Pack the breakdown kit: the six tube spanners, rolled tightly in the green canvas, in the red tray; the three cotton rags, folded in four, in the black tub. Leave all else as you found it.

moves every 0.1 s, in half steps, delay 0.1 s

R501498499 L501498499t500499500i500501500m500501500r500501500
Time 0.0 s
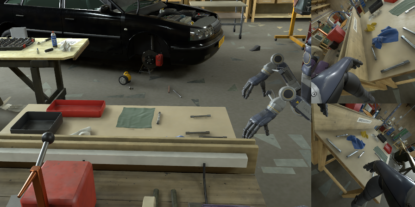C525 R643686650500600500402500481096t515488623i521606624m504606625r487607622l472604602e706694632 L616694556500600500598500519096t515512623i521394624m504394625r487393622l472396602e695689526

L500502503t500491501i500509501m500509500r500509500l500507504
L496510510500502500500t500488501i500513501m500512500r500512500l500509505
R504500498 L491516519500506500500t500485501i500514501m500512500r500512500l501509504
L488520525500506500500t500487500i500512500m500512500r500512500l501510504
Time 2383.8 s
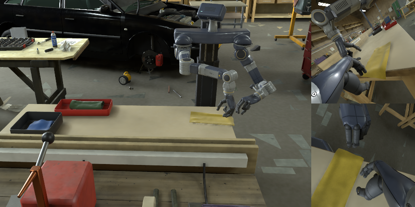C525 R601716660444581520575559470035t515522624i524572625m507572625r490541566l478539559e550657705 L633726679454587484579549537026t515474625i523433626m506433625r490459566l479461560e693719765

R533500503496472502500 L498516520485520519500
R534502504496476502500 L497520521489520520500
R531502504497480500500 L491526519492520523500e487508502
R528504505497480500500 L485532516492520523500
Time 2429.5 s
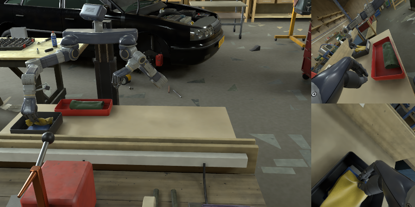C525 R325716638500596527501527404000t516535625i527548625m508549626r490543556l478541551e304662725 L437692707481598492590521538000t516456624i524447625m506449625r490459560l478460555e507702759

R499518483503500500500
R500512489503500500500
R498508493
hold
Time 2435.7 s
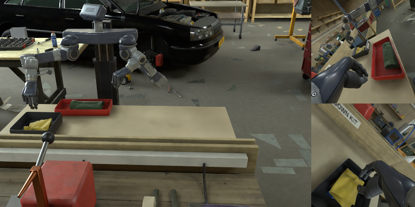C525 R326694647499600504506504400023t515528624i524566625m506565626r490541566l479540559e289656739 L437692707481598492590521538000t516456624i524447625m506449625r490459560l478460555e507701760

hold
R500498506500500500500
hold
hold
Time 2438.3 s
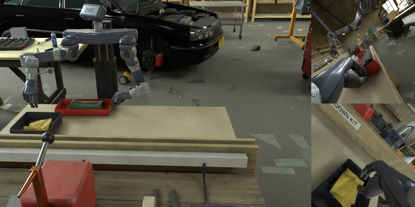C525 R327694647500600503506503400023t515528624i524566625m506565626r490541566l479540559e288655740 L431730719449586500586551499000t516456624i524447625m506449625r490459560l478460555e476728785

hold
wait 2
L497500503
L492500503
L489500503
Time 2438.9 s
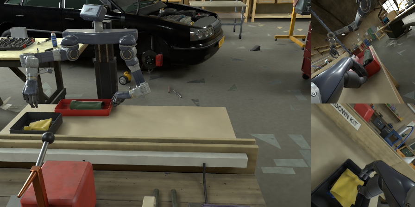C525 R327694647500600503506503400023t515528624i524566625m506565626r490541566l479540559e288655740 L430730719449586500586551499000t516456624i524447625m506449625r490459560l478460555e476728785

L489498503
L490498502
L489500503
L489500503
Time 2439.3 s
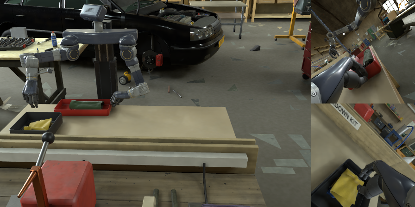C525 R327694647500600503506503400023t515528624i524566625m506565626r490541566l479540559e288655740 L428730719448586500586552499000t516457624i524447625m506450625r490459560l478460555e475728785

L487500502
L487500502
L487500502
L487500502
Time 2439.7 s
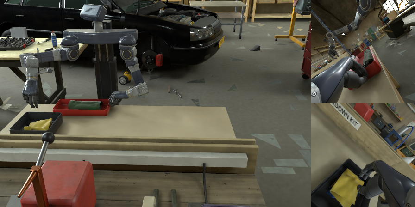C525 R327694647500600503506503400023t515528624i524566625m506565626r490541566l479540559e288655740 L425730719448586500586552499000t516457624i524447625m506450625r490459560l478460555e474728785

L489500500
L489500500
L489500500
L487498502e506498500
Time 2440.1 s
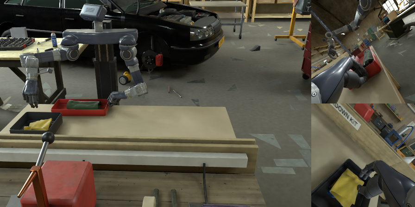C525 R327694647500600503506503400023t515528624i524566625m506565626r490541566l479540559e288655740 L423730719449586500586551499000t516457624i524447625m506450625r490459560l478460555e473729784

L487498502
L490500502
L489500500
L489500500
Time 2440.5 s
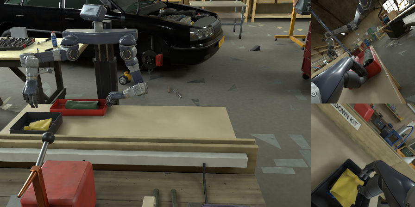C525 R327694647500600503506503400023t515528624i524566625m506565626r490541566l479540559e288655740 L420730718448586500586552499000t516457624i524447625m506450625r490459560l478460555e473729784

L487498502
L487498502
L487500502
L490500502
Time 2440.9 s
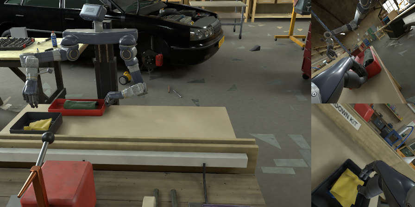C525 R327694647500600503506503400023t515528624i524566625m506565626r490541566l479540559e288655740 L418730718448586500586552499000t516457624i524447625m506450625r490459560l478460555e473729784

L490500502
L490500502
L493500502
hold
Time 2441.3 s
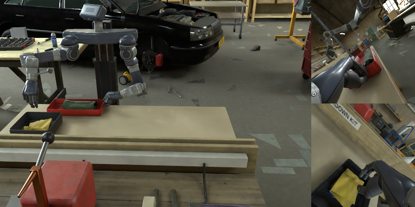C525 R327694647500600503506503400023t515528624i524566625m506565626r490541566l479540559e288655740 L416730718448586500586552499000t516457624i524447625m506450625r490459560l478460555e472729784

hold
hold
L513494501
L524488500
L530478500500496497500
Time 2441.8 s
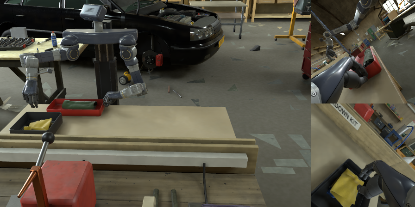C525 R326694647500600503506503400023t515528624i524566625m506565626r490541566l479540559e288655740 L418729718448586500586552499000t516457624i524447625m506450625r490459560l478460555e474728783

L530466497500492492500
L524456495501490487500
L517452494501488487500
L511450494501488487500
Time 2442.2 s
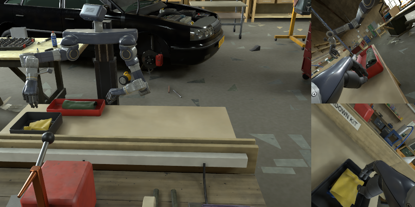C525 R327694647500600503506503400023t515528624i524566625m506565626r490541566l479540559e288655740 L423721717455589498589545505000t516457624i524447625m506449625r490459560l478460555e481726780

L510450495502488486500e551472468
L511452494501486487500e551468465
L512452492501484487500e544468464
L509452490502484489500e541466459
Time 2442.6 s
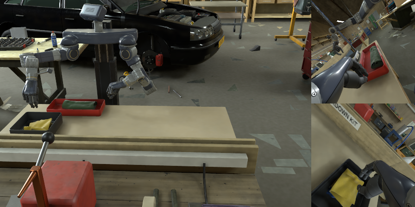C525 R327694647500600503506503400023t515528624i524566625m506565626r490541566l479540559e288655740 L426711715465593495592536515000t516457624i524447625m506449625r490459560l478460555e492719772

L508452488502484489500
L509452487501482490500
L509452487502482491500
L507454487502484491500
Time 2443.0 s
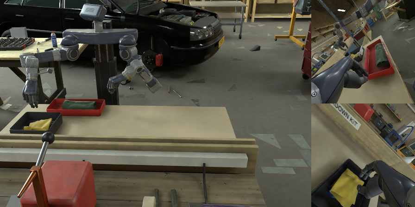C525 R327694647500600503506503400023t515528624i524566625m506565626r490541566l479540559e288655740 L428700712474596492592527527000t516457624i524447625m506449625r490459560l478460555e500710763

L505460488502486491500
L505470491501488493500
L504480496501492496500
L503488500
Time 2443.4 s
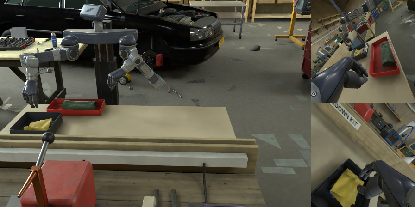C525 R327694647500600503506503400023t515528624i524566625m506565626r490541566l479540559e288655740 L430692709480598492591521537000t516457624i524447625m506449625r490459560l478460555e504703756

hold
L500500503
hold
hold
hold
